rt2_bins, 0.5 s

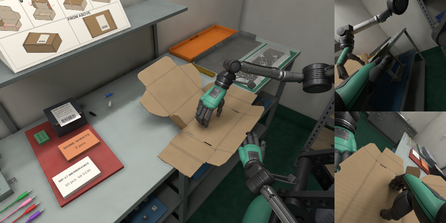R 480 -44 817, 1 0 -100, 23 97 0, 67, tips 15 6 125, 21 89 125, 4 87 125, -12 89 121, -28 90 109. L 293 5 740, 18 -38 -91, -39 82 -42, 30, tips 55 -104 74, 26 -143 96, 4 -154 102, -18 -143 99, -40 -123 86. Base. Camera 242 602 1470, 43 -61 -67, -83 -55 -3

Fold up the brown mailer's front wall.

0 128 128 128 128 128 128 64 128 128 128 128 128 128 129 130 128 128 128 128 128 128 128 146 127 157 128 128 128 176 128 128 128 128 128 128 128 128 128 128 129 130 129 129 129 128 128 128
